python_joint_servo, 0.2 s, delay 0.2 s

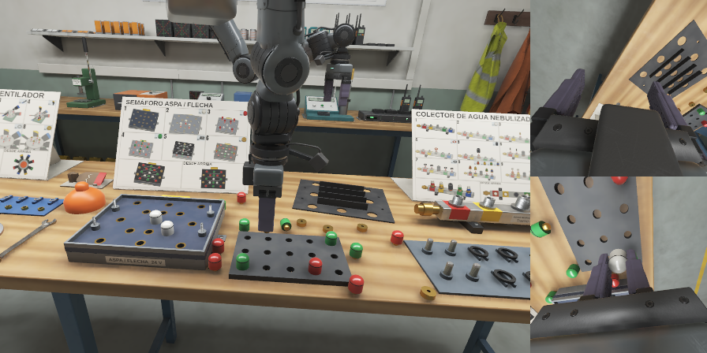R joints 13 99 -98 114 -6 -15 -70, 57 -523 109, 0 0 -100, -34 -94 0, 24. L joints 24 -11 -39 89 16 -115 25, 461 -51 271, 0 0 -100, 0 -100 0, 94. Torso joints 689. Base. Camera -104 -979 399, 30 88 -38, 95 -30 4
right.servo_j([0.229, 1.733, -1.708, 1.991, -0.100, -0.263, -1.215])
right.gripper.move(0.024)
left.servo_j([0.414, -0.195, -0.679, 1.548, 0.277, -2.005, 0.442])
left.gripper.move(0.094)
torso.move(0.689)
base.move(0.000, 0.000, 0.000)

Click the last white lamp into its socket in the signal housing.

right.servo_j([0.070, 1.671, -1.900, 2.070, 0.275, -0.382, -1.358])
right.gripper.move(0.001)
